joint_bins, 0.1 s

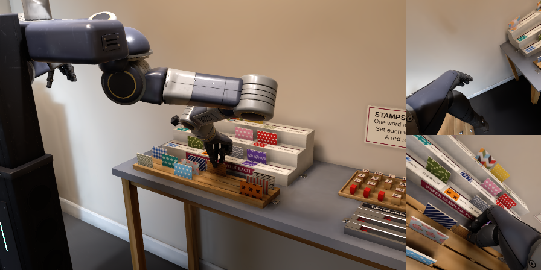R joints 66 79 -122 116 19 -58 88, 448 -245 61, 6 -1 -100, 99 -14 6, 0, tips 15 38 126, 24 51 126, 6 53 126, -10 41 66, -21 39 60. L joints -24 109 71 121 -79 -101 -96, 372 350 320, 0 0 -100, -100 0 0, 96, tips 15 12 123, 21 -106 124, 4 -106 125, -13 -107 122, -28 -104 102. Torso joints 575. Base. Camera -626 -808 589, 82 47 -33, 48 -88 -5

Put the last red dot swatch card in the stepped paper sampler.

127 135 131 132 134 127 129 0 128 128 128 128 128 128 128 128 128 128 128 127 128 128 127 128 130 125 126 126 127 129 255 128 128 128 128 128 128 128 128 128 128 128 128 128 128 128 124 128 128 128
